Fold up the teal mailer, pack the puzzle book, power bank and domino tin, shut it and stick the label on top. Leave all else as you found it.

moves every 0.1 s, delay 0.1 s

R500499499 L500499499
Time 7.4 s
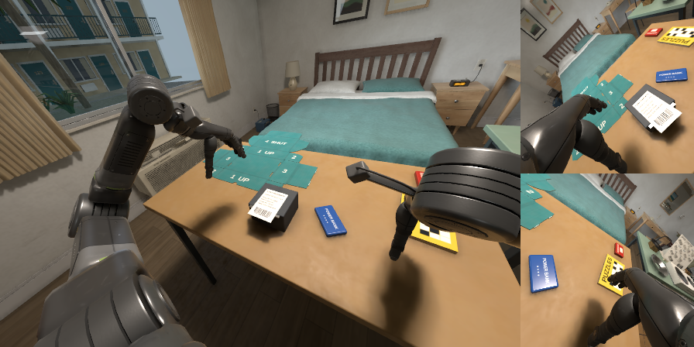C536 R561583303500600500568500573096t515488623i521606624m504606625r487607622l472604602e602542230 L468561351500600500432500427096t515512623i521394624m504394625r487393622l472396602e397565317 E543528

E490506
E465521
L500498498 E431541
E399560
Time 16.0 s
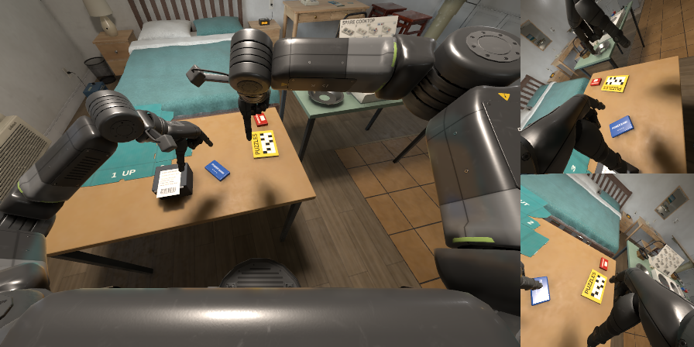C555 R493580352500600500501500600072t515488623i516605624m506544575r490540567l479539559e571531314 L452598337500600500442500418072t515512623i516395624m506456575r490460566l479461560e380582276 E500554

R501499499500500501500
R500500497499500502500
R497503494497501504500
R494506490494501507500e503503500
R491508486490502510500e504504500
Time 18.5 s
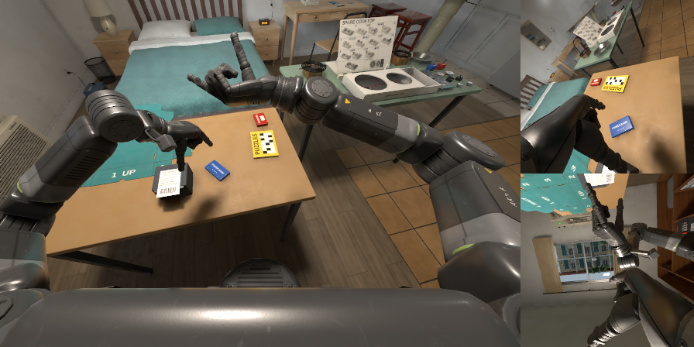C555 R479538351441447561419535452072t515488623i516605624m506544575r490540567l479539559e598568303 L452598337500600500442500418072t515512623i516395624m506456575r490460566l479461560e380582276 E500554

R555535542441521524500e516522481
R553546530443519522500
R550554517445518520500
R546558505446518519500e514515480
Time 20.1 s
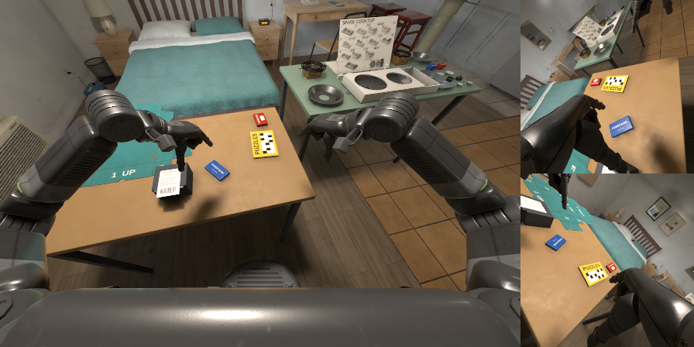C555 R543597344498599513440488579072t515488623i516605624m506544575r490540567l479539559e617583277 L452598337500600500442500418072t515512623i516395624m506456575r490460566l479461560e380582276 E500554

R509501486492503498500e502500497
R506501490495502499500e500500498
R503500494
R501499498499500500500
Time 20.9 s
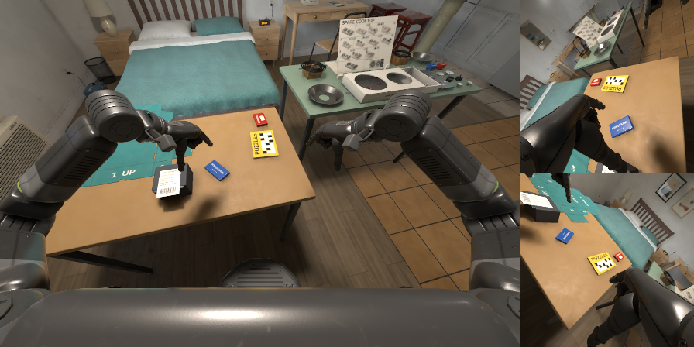C555 R547598337500600500443500582072t515488623i516605624m506544575r490540567l479539559e618583275 L452598337500600500442500418072t515512623i516395624m506456575r490460566l479461560e380582276 E500554

hold
R500499499
hold
R500499499
hold
R500499499
hold
B501502501
B504508505
B507515510
B511523515
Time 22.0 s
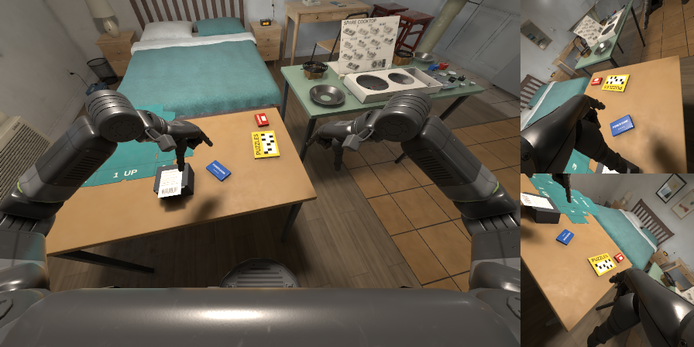C555 R547598337499600500443499582072t515488623i516605624m506544575r490540567l479539559e618583275 L452598337500600500442500418072t515512623i516395624m506456575r490460566l479461560e379582277 E500554

B515531519
B518538524
B521544528
B523550531
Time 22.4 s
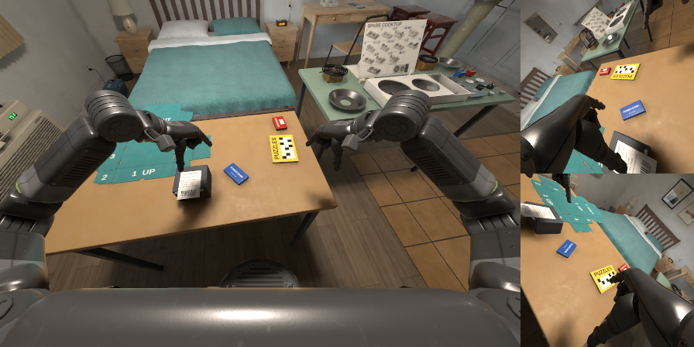C555 R546598336500600500443500582072t515488623i516605624m506544575r490540567l479539559e620583273 L451598337500600500442500418072t515512623i516395624m506456575r490460566l479461560e381582276 E500554

B525555534
B526558536
B527561538
B528564540
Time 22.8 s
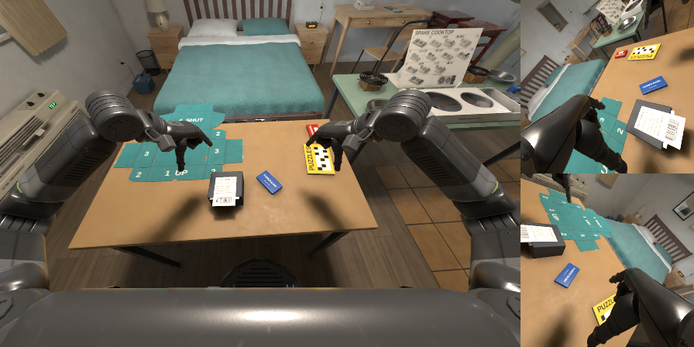C555 R547598336500600500443500582072t515488623i516605624m506544575r490540567l479539559e622583272 L452598337500600500442500418072t515512623i516395624m506456575r490460566l479461560e383582276 E500554

B529564540
B530565541
B529564540
B528563539
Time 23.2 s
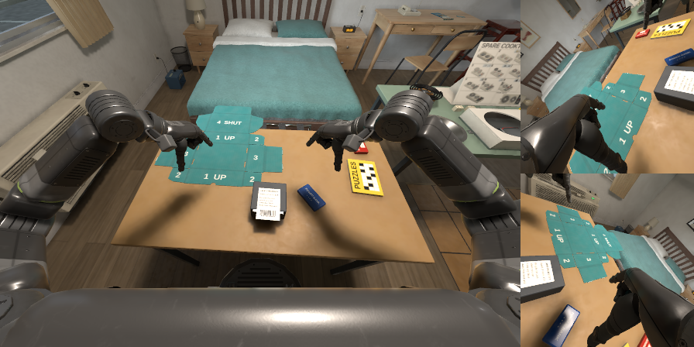C555 R547598336500600500443500582072t515488623i516605624m506544575r490540567l479539559e623583271 L452598337500600500442500418072t515512623i516395624m506456575r490460566l479461560e384582276 E500554

B526559537
B525555535
B524552533
B522547529
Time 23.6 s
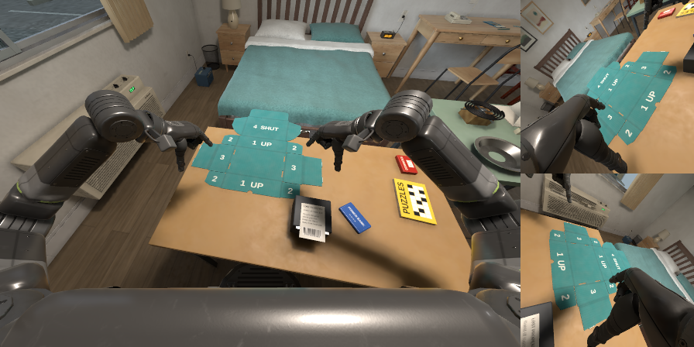C555 R547598336500600500443500582072t515488623i516605624m506544575r490540567l479539559e622583272 L452598337500600500442500418072t515512623i516395624m506456575r490460566l479461560e383582276 E500554

B518540525
B515533521
B512526517
B509518512
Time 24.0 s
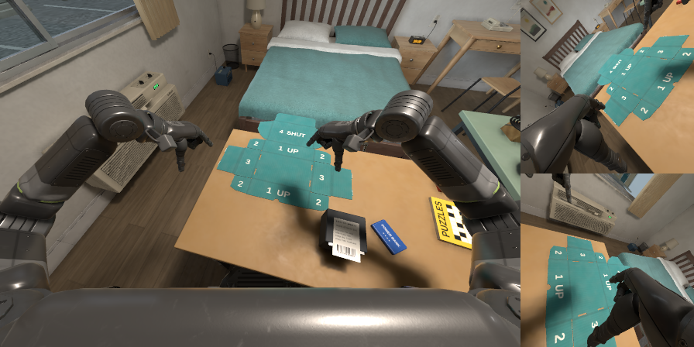C555 R547598336500600500443500582072t515488623i516605624m506544575r490540567l479539559e621583273 L453598336500600500442500418072t515512623i516395624m506456575r490460566l479461560e382582276 E500554

B505510507
hold
hold
hold
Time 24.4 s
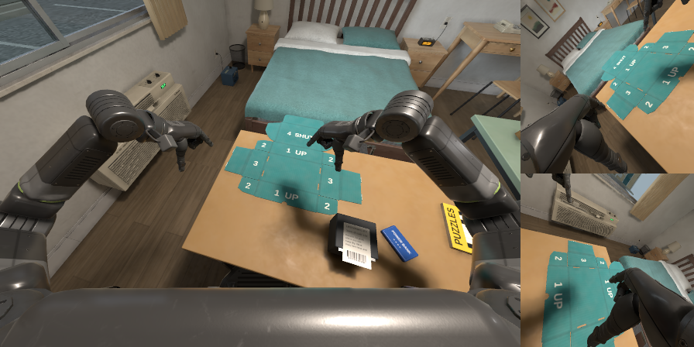C555 R547598336500600500443500582072t515488623i516605624m506544575r490540567l479539559e619583274 L453598337500600500442500418072t515512623i516395624m506456575r490460566l479461560e380582276 E500554

hold
hold
Rt500501500i500499500 L521510505500510500500
Rt500506502i499494502 L544521510500520500500
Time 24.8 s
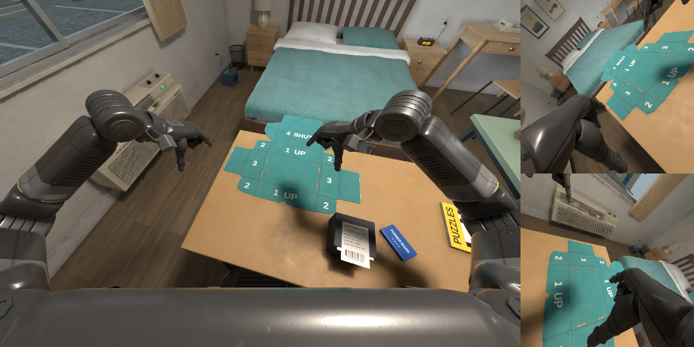C555 R547598336500600500443500582072t515488623i516605624m506544575r490540567l479539559e619583275 L453598337500600500442500419072t515512623i516395624m506456575r490460566l479461560e380582276 E500554

Rt500511501i500489501 L557526512500525500500
Rt500514501i500485499 L557526512500525500500
Rt500512498i500488496 L556525511501525500500
Rt500509493i500490489 L555526511501525499500
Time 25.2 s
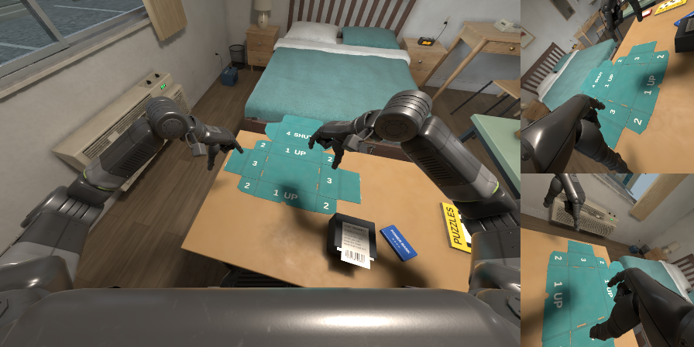C555 R547598336500600500443500582052t515501625i515591625m506544575r490540567l479539559e618583275 L475610342500600499417499444072t515512623i516395624m506456575r490460566l479461560e393590288 E500554

Rt500510487i501489484 L555525511500525499500
Rt501510485i501490487 L554525511500525499500
Rt500505491i500497493 L555525512501525499500
Rt500505493i500498498 L554526511501524500500
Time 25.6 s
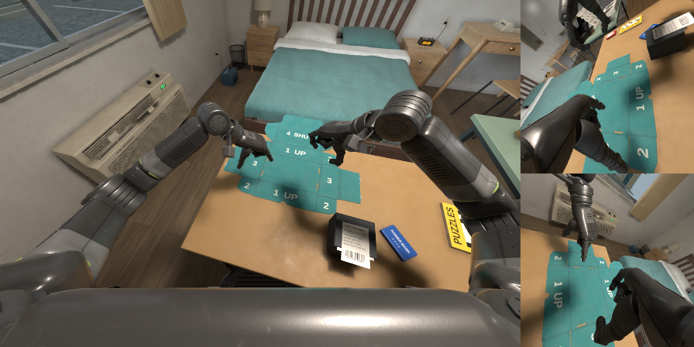C555 R547598336500600500443500582032t516514611i516577609m506544575r490540567l479539559e618583275 L499621347500600499402500478072t515512623i516395624m506456575r490460566l479461560e413593298 E500554

Rt500507497i501496498m500500499r500500498 L554527511501524500500
Rt500501498i500499500r500500499 L549530510501522499500
Rt500500499 L536539507501513499500
Rt500499500 L522547504
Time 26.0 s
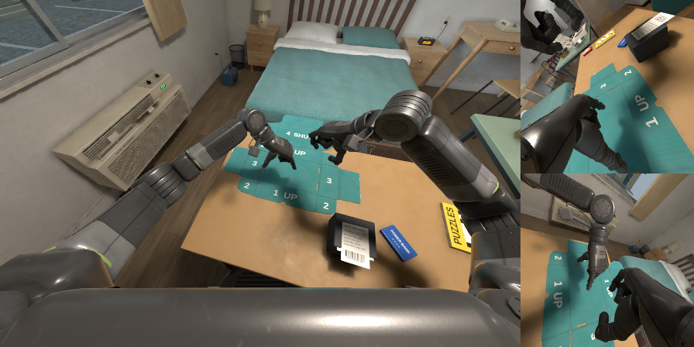C555 R547598336500600500443500582026t516518607i516575607m506544574r490540566l479539559e618583275 L521634351500600499401500511072t515512623i516395624m506456575r490460566l479461560e437592306 E500554

Rm500500501 L509539501
L501524500
L498514500501500500500
L498512499
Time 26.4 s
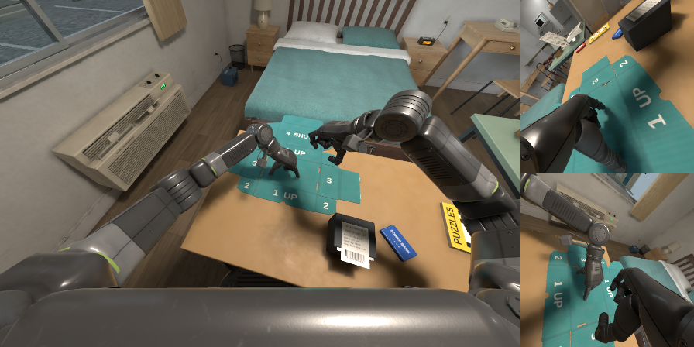C555 R547598336500600500443500582027t516518607i516576608m506544574r490540566l479539559e618583275 L525648352500600500401500512072t515512623i516394624m506456575r490460566l479461560e447596304 E500554

L499508499
hold
Lt500498501
Lt500497501
hold
Lt499496501
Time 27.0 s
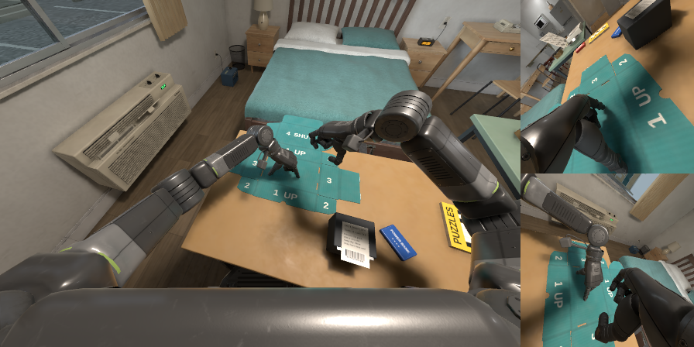C555 R547598337500600500443500582027t516518607i516576608m506544575r490540566l479539559e618583275 L525649353501600501401501512074t516514622i516395624m506456575r490460566l479461560e448596304 E500554

Li499499499
R499499501 Lt499495501
Lt499495502
hold
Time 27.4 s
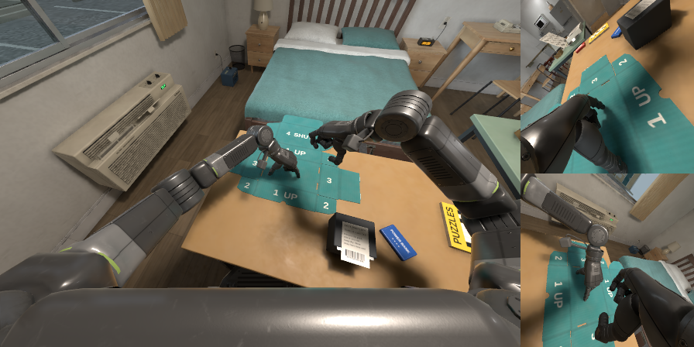C555 R547598337500600500443500582027t516518607i516576608m506544575r490540566l479539559e618583275 L525649353501600501401501512074t515514622i515394623m506456575r490460566l479461560e448596304 E500554

Lt499494502
hold
Lt499493502
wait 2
Lt499493502i500502501
Li500504501
R499501500 L498507499t499492502i500506502
R498511500500496500500 L498504499499500502500i500507502
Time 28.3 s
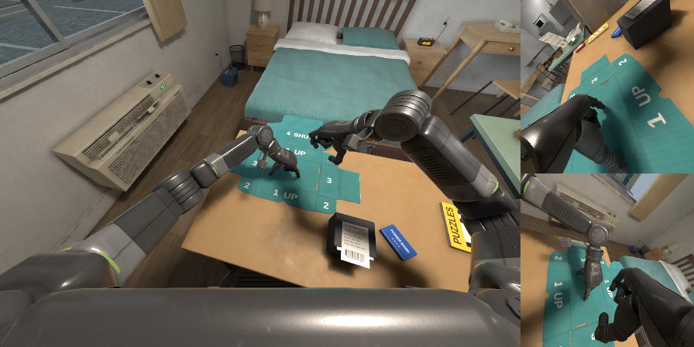C555 R547598337500600500443500582027t516518607i516576608m506544575r490540566l479539559e618583275 L525649353500600501401500512073t515514622i515394623m506456575r490460566l479461560e448596304 E500554

R498524500501490501500 L498500499500499505500i500508502
R498532500501487502500 L491499498500497505500i500510503
R498534499501486502500 L480500497500495503500t500497501i500511503
R496534497502486502500 L469502496500492502500t501504499i501512503
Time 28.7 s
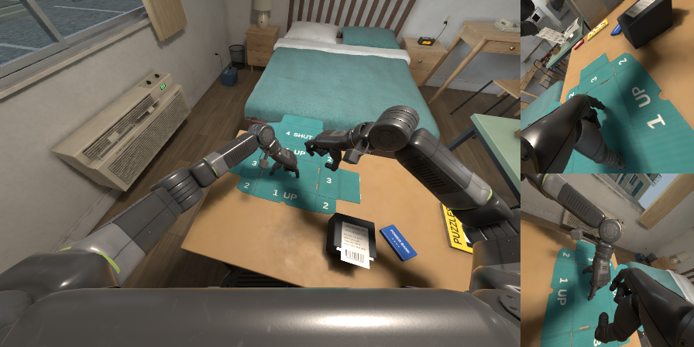C555 R546609336498600501432498574027t516518607i516576608m506544575r490540566l479539559e618586271 L523648352496600501401496510065t514506624i515396624m506456575r490460566l479461560e447595304 E500554

R496533497502486502500 L464502495500490501500t501506499i501512503
R497533497502486502500 L461502494500489501500
R498533498501487502500 L460503494499489502500e462506489
R499534498501487501500 L461503495499489502500i501508502e464503489
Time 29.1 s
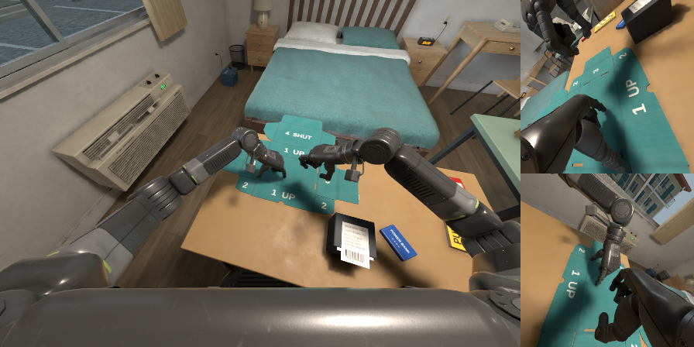C555 R545623336495600503419494558027t516518607i516576608m506544575r490540566l479539559e619589266 L510647351497600501400497496068t515512623i515401625m506456575r490460566l479461560e433600301 E500554

R499534498502486501500 L462503495499489502500
R499534497502486502500 L465503495499490502500
R500534496501487502500 L469503495499492502500
R501533497501489501500 L479504497500494500500
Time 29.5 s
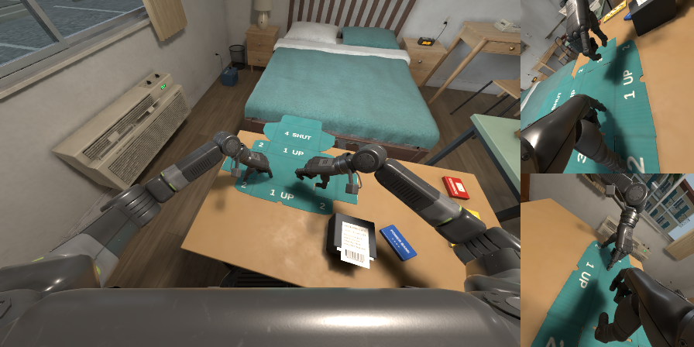C555 R545638335491600503409491541027t516518607i516576608m506544575r490540566l479539559e617594264 L497647349497600499402497482068t515512623i516401626m506456575r490460566l479461560e419601296 E500554

R502532498501493501500 L488506498500497497500
R502522499 L493505499500499498500
R501509500 Li500507501
hold
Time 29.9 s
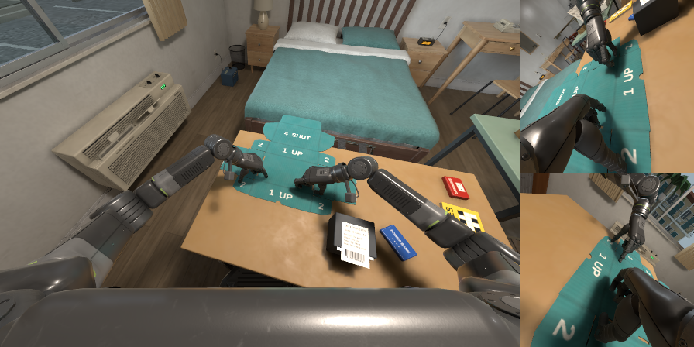C555 R546649334490599503406489533027t516518607i516576608m506544575r490540566l479539559e615598263 L494648349501600500402501479068t515512623i516401626m506456575r490460566l479461560e414602292 E500554

R499499500 L497504499i500506501
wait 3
Li500507501
hold
hold
L497502499499500504500i499508502
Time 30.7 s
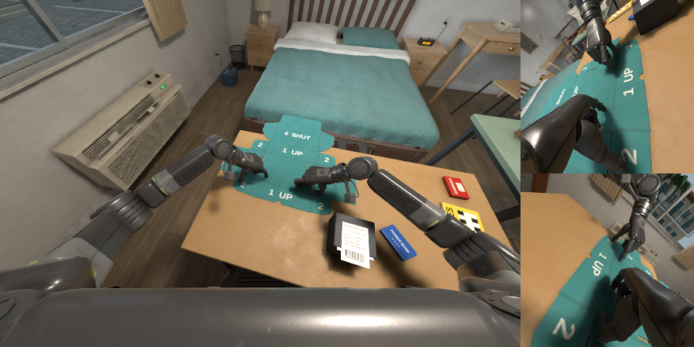C555 R546649334490599503406489533027t516518607i516576608m506544575r490540566l479539559e615598263 L494648349501600500402501479069t515512623i516401625m506456575r490460566l479461560e414602292 E500554

L495502498498499506500
L489502494499496505500
L480503490499493503500
L473503486499490502500
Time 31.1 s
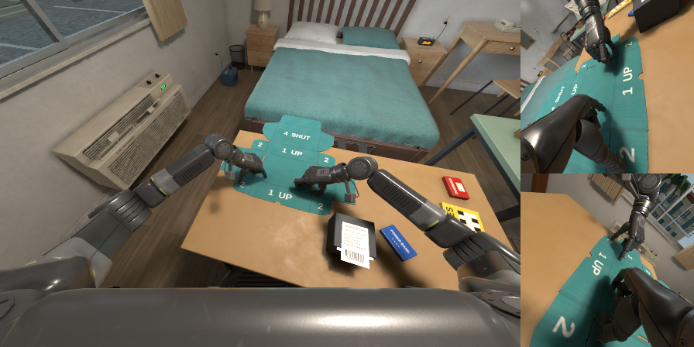C555 R546649334490599503406489533027t516518607i516576608m506544575r490540566l479539559e614598263 L491648347498600500403498476069t515512623i514400625m506456575r490460566l479461560e413602292 E500554

L470503484499489502500i501508502
L469503483499489502500
L469503483499488502500i502507501
L470503483499488502500
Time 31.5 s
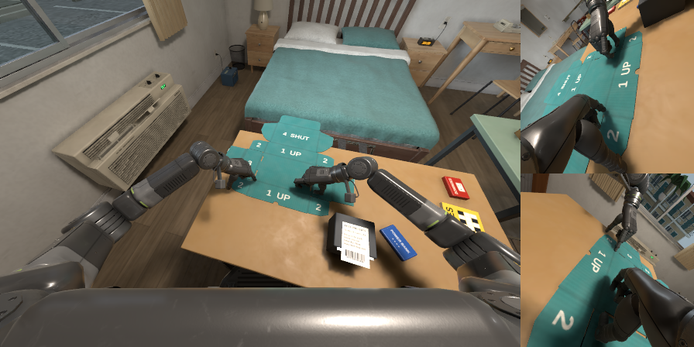C555 R546649334490599503406489533027t516518607i516576608m506544575r490540566l479539559e615598263 L482648343498600499407498464069t515512623i514400625m506456575r490460566l479461560e403603284 E500554

L473503484498489502500i502506501
L476503486498490502500
L479503488499492501500i501507502
L486505492500495499500i500508502
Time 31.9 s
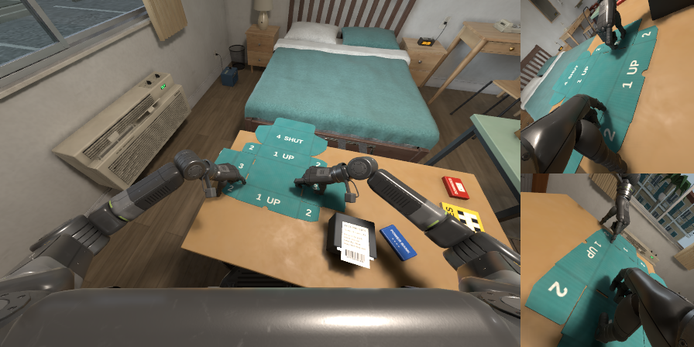C555 R546649334490599503406489533027t516518607i516576608m506544575r490540566l479539559e615598263 L471648336498600499414497448069t515512623i516400625m506456575r490460566l479461560e394602276 E500554

L492505496501498498500i500509502
hold
Li500509502
Li499509502
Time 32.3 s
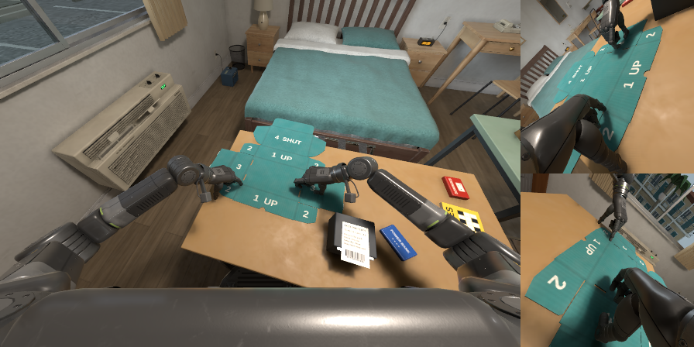C555 R546649334490599503406489533027t516518607i516576608m506544575r490540566l479539559e615598263 L469648335502600501416502446069t515512623i516400626m506456575r490460566l479461560e390602271 E500554

hold
hold
hold
Li500508501
Li500507501
hold
hold
hold
hold
Li500508502
hold
hold
hold
hold
Li499507501
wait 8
Li500508502
hold
hold
hold
Li500507501
Li500506501
hold
Li500506501
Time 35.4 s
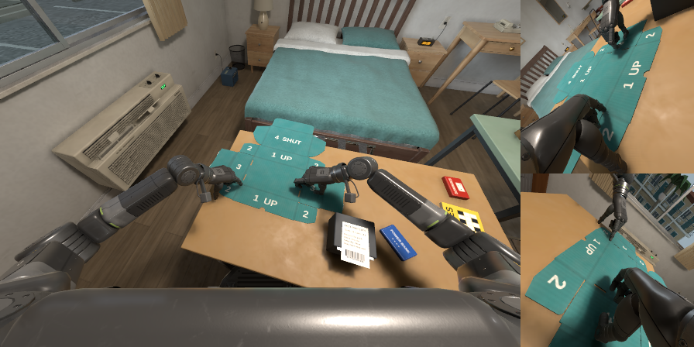C555 R546649334490599503406489533027t516518607i516576608m506544575r490540566l479539559e615598263 L469648335502600501416502446069t515512623i515401625m506456575r490460566l479461560e390602271 E500554

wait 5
Li500507502
Li500508502
hold
hold
Li500507501
hold
Li500506501
hold
hold
hold
Li500507501
hold
hold
Li500508502
R502495504
R511482518501503501500
R521473532501505502500
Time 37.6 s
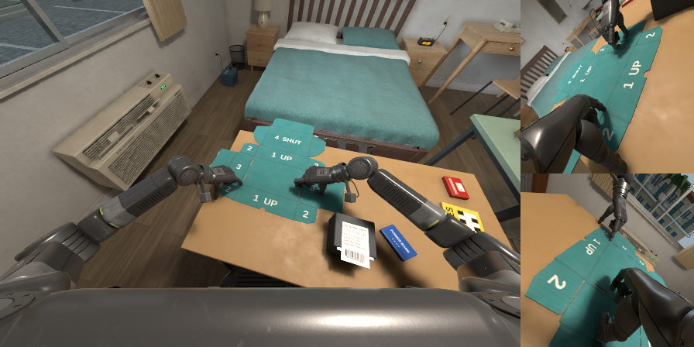C555 R546649335490599503406489533027t516518607i516576608m506544575r490540566l479539559e615598263 L469648335502600501416502446069t515512623i515401625m506456575r490460566l479461560e390602271 E500554

R527475541501507502500
R529485543501507502500
R531496544501507502500
R530507542501506502500
